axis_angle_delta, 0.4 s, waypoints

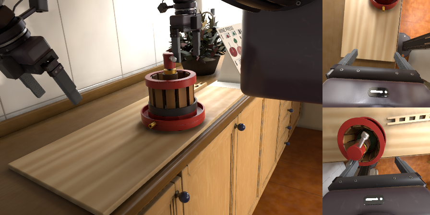R 414 -263 222, 0 0 -100, -2 -100 0, 110. L 479 171 218, 0 -45 -89, -100 0 0, 110. Base. Camera 12 466 360, 54 -76 -35, -83 -56 -7

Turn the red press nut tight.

right position: 5.8 2.3 -0.1; rotation: -0.50 0.42 0.76 0.6; gripper: 11.0
left position: 0.0 0.1 0.0; rotation: -0.86 -0.42 0.30 0.8
base: 0.0 -0.1 0.0
